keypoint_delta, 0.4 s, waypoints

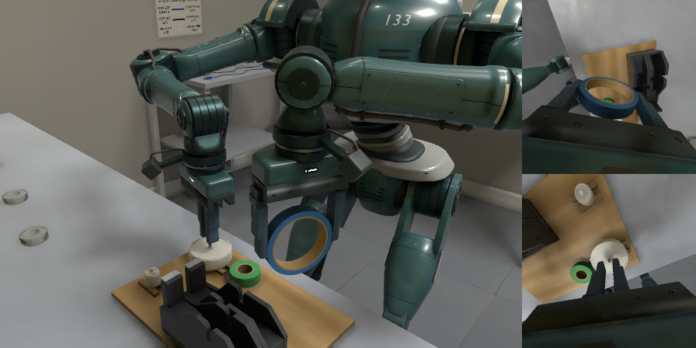R -89 396 630, 1 100 -1, -53 1 85, 14. L 48 305 472, 0 100 0, -92 0 -39, 93. Base. Camera 466, 0 41 91, 100 0 0

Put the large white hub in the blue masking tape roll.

R500520501501499498501500498 L500500500509499504491499496 B500500500
